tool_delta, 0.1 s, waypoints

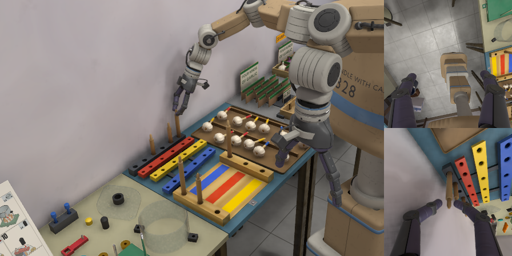R -127 848 1439, -45 88 -15, 32 0 -95, 22, tips 0 -20 146, 0 19 147. L 178 565 660, 0 100 0, -56 0 83, 126, tips 0 75 146, 0 -74 147. Base. Camera 994, -4 54 84, 100 8 0

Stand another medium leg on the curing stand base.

R499501501500500500499i500500500 L500501500500500500500 B500500500
